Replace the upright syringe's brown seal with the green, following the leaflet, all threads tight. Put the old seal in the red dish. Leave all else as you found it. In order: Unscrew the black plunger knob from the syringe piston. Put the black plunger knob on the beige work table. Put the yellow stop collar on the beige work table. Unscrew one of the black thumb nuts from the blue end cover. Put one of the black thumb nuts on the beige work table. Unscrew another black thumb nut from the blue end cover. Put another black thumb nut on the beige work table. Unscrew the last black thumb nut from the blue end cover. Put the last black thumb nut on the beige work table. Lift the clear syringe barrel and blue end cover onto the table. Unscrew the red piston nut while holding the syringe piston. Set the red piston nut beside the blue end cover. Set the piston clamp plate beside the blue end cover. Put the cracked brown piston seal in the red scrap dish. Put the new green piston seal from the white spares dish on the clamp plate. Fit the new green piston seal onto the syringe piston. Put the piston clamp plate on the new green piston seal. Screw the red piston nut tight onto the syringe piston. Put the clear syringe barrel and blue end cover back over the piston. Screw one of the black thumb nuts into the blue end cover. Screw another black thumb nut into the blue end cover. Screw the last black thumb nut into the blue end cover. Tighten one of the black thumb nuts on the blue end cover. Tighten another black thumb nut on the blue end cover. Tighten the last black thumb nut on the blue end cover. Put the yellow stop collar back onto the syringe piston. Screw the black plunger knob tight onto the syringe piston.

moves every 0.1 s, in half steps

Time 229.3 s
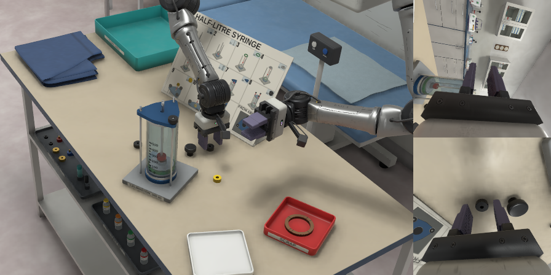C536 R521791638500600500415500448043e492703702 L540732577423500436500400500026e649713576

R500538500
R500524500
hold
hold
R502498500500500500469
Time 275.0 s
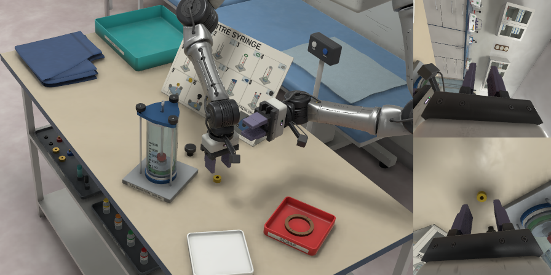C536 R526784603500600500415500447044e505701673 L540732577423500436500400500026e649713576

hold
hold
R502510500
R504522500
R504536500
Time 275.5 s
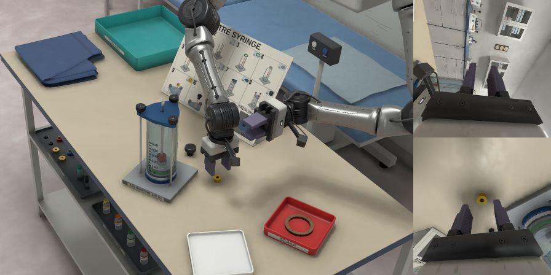C536 R526788603500600500415500447044e507702673 L540732577423500436500400500026e649713576

R502542498
R500544500
R500536500
R500522500
hold
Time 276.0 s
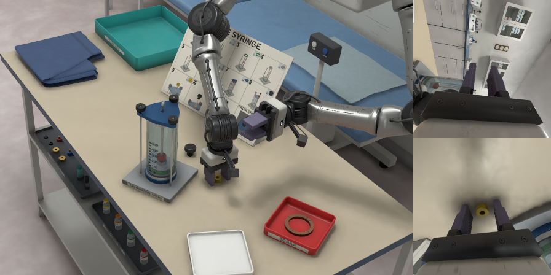C536 R527796603500600500415500447044e514706670 L540732577423500436500400500026e649713576

hold
R498500500500500500467
hold
hold
hold
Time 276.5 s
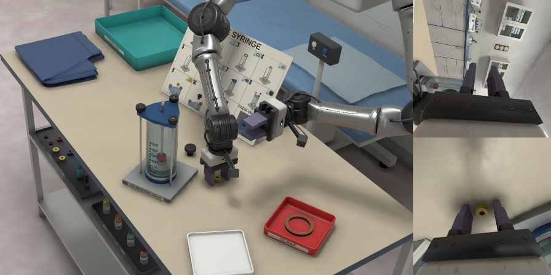C536 R526796603500600500415500447044e514706670 L540732577423500436500400500026e649713576

hold
hold
hold
hold
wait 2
R500472500e474486505
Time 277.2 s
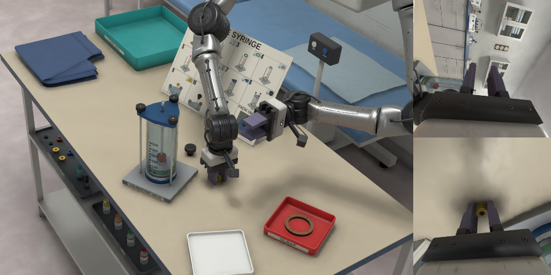C536 R526796603500600500415500447023e514706670 L540732577423500436500400500026e649713576

R500442500e454474512
R498418500e443466516
R500406500
R500396500500500500500
R500388500
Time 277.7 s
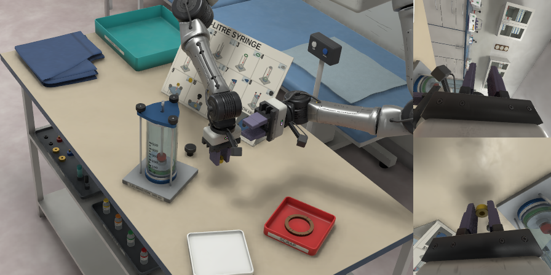C536 R527775603500600500415500447023e501697674 L540732577423500436500400500026e649713575

R500386500
R500384500e456448502
R500386500e460446498
R498384498
R492386498
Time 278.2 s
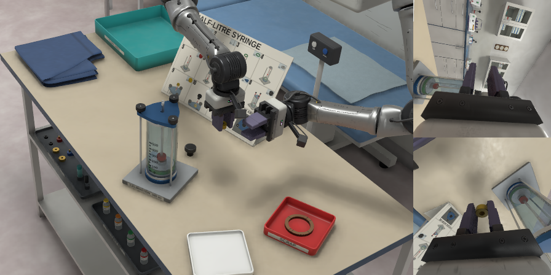C536 R526749603500600499415499447023e490685675 L540732577423500436500400500026e649713576

R480388499
R454404500
R430422499
R406450500
R394472498
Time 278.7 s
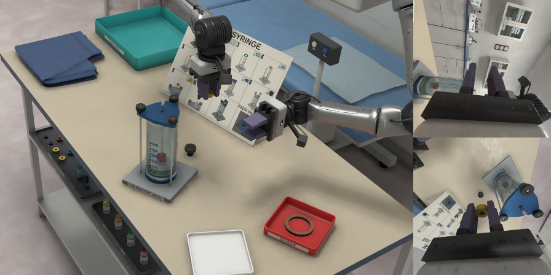C536 R512723603500600500415500447023e481673678 L540732577423500436500400500026e649713576

R388490499
R390498499
R408502498e487482515
R432502499
R464502500
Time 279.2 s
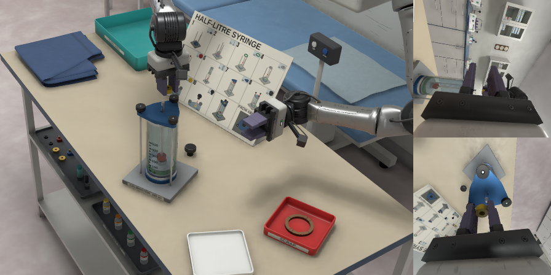C536 R487722602500600500415500447023e477668683 L540732577423500436500400500026e649714576

hold
R500500500
hold
R500502500
R500512498
R502522498
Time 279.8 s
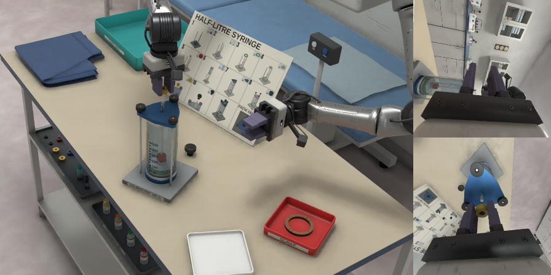C536 R485723602500600500415500447023e477668683 L540732577423500436500400500026e649713575

R502530498
R502532500
R500528500
R500524500
R500514500
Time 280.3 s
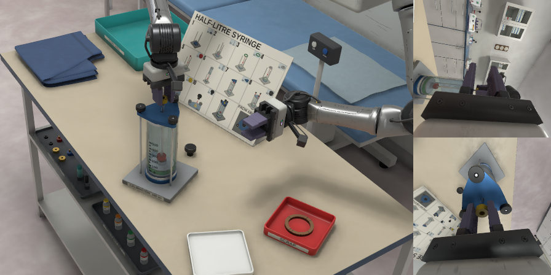C536 R486730602500600500415500447023e478672682 L540732577423500436500400500026e649713575

hold
hold
hold
R500510500
R500518500
R500516500
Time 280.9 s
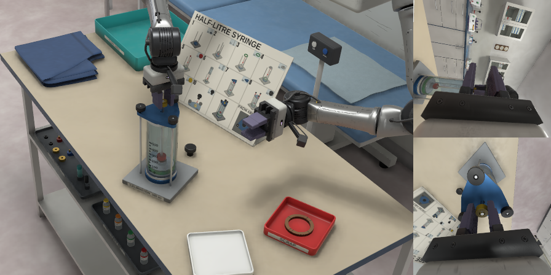C536 R486733602500600500415500447023e479673682 L540732577423500436500400500026e649713575

hold
hold
hold
R500508500
R500518500
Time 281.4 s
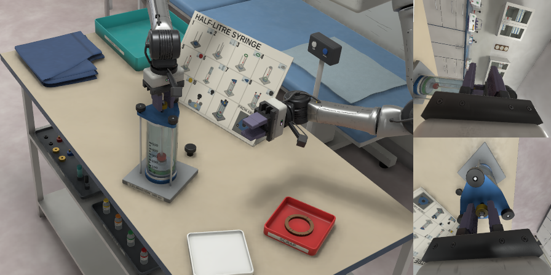C536 R486734602500600500415500447023e479674682 L540732577423500436500400500026e649713575

R500522500
R500520500500502500521
R500512500
hold
hold
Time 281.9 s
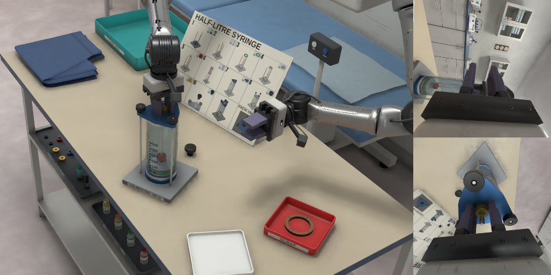C536 R486738602500600500415500448031e480676682 L540732577423500436500400500026e649713575

hold
hold
hold
hold
R500472500500500500512
R504444504
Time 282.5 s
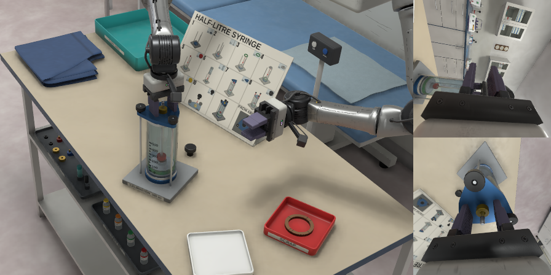C536 R486736602500600500415500448044e480675682 L540732577423500436500400500026e649713575

R517436525e475468527
R536452555
R553474578
R562498587
R562522589
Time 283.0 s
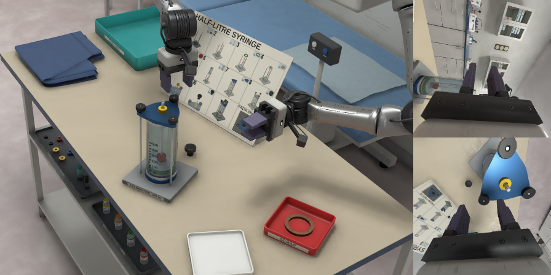C536 R496726616500600500415499448056e474671695 L540732577423500436500400500026e649713576

R558544584502498500500
R547570568
R534592547
R517606525e519544515
R506610510
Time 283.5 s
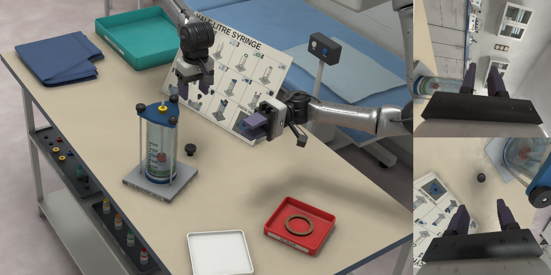C536 R506742631500600500415500447056e476682705 L540732577423500436500400500026e649713575

R502610502
R502612502
R500608500
R498598500
R500582500
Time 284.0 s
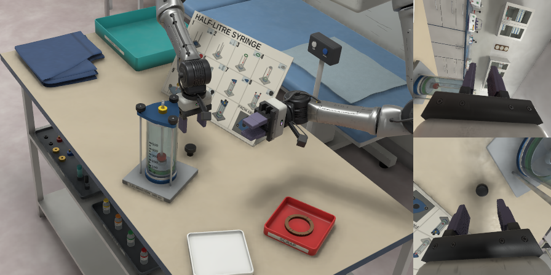C536 R506773632500600501415500447056e484694703 L540732577423500436500400500026e649713576

R500562500
R500534500
hold
hold
hold
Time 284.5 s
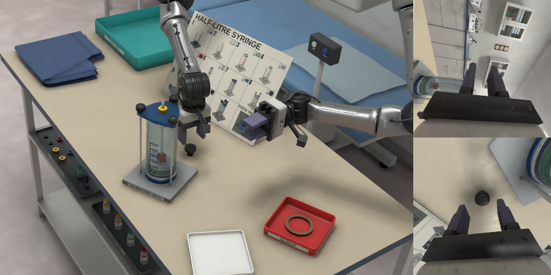C536 R506782632500600500415500447056e487698702 L540732577423500436500400500026e649713576

R498510500
R498522500e506504494
R500536500e512510490
R500544498498500500500e518516489
R500546500
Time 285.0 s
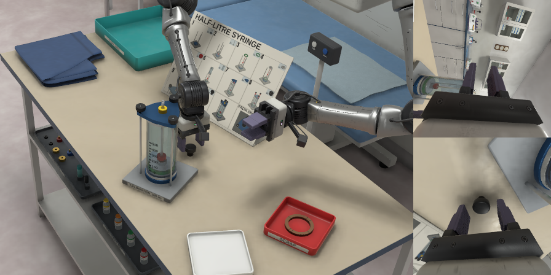C536 R506790632500600500415500447056e490700700 L540732577423500436500400500026e649713576

R502538500
R500522500
hold
hold
R500498500500500500466
hold
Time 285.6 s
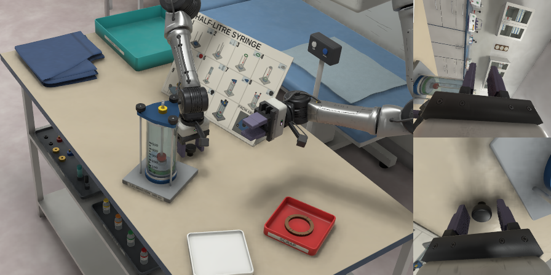C536 R506794632500600500415500447056e492702699 L540732577423500436500400500026e649713576

R500500500
hold
hold
hold
hold
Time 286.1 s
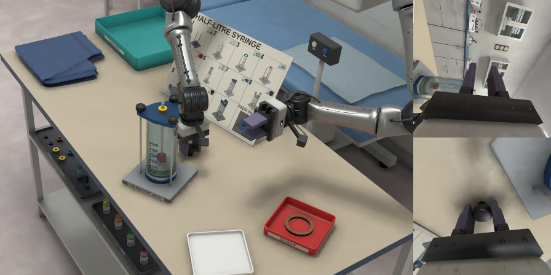C536 R506794632500600500415500447034e492702699 L540732577423500436500400500026e649713576

hold
R500474500
R500446500
R496422500
R498412500
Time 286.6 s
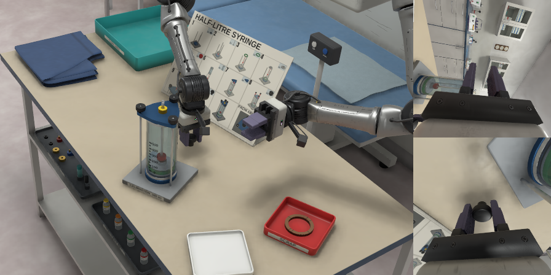C536 R506782632499600499415499447034e488699702 L540732577423500436500400500026e649713576

R500400500e461454516
R500394500e460450512
R500390498
R500392500
R500390500
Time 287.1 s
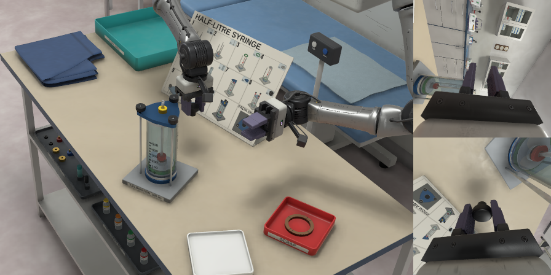C536 R506754632499600499415499447034e479687705 L540732577423500436500400500026e649713576

R498390498
R496392496
R494392490e476446491
R483400473
R468412451
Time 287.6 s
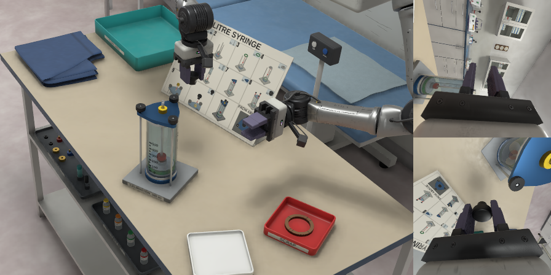C536 R503726628499600500415499447034e472674704 L540732577423500436500400500026e649713576

R455438432
R445462420
R438484413
R440498414500500500500
R451502428
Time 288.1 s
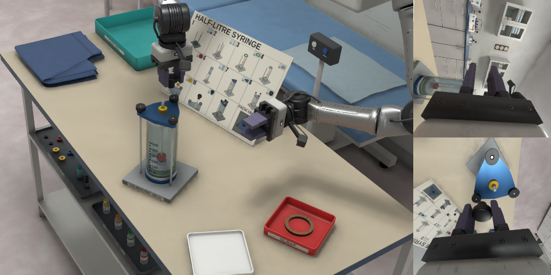C536 R489719607501600501415501447034e474668689 L540732577423500436500400500026e649713576

R464502447
R481502471
hold
hold
hold
hold
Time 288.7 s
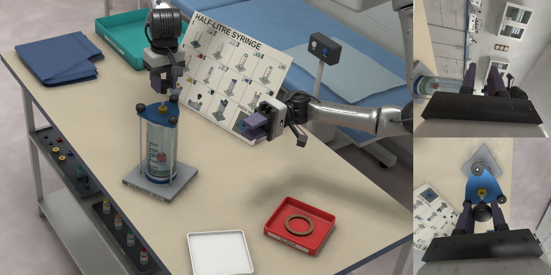C536 R486719602500600500415500447034e476667683 L540732577423500436500400500026e649713576

R498512502
R498524502
R500530502
R502530500
R500526500
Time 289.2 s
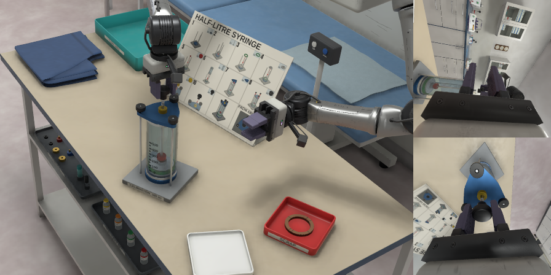C536 R486725602500600500415500447034e477670683 L540732577423500436500400500026e649713576

R498520500
R500514500e502502496
R500512500e500498498
R500508500
hold
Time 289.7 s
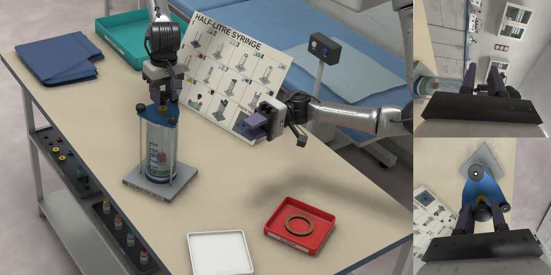C536 R485728602500600500415500447034e478671683 L540732577423500436500400500026e649713576

hold
R500504500500546500500
R500504500500592500500
R500504500500612500500
R500504502500606500510
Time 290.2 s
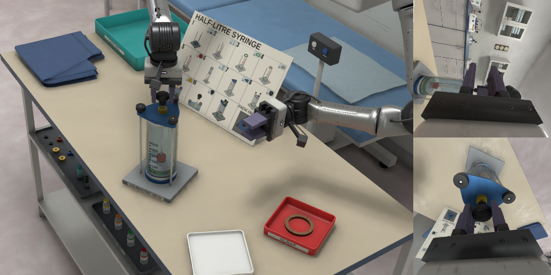C536 R485729602500600500400500505034e479673683 L540732577423500436500400500026e649713576

R500504502500570500504
hold
R500504502500506500500
hold
hold
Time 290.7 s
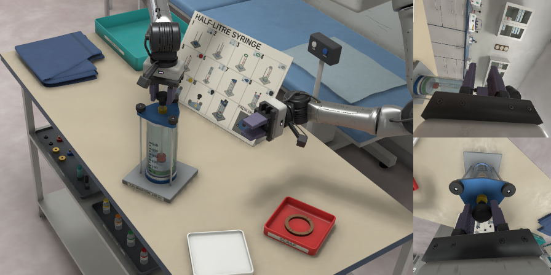C536 R486729602500600500403500526034e480675683 L540732577423500436500400500026e649713576

hold
hold
R498500498
R487498481e503488482
R480498465
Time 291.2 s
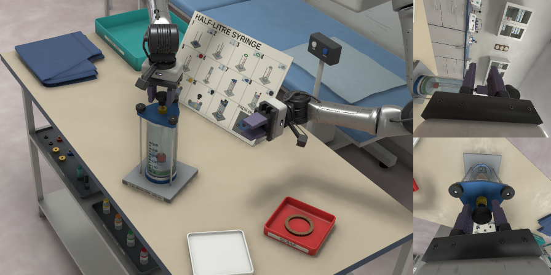C536 R484729600500600500404500526039e480675682 L540732577423500436500400500026e649713575

R493498468
R512498490
R526500535
R525502571
R509502564
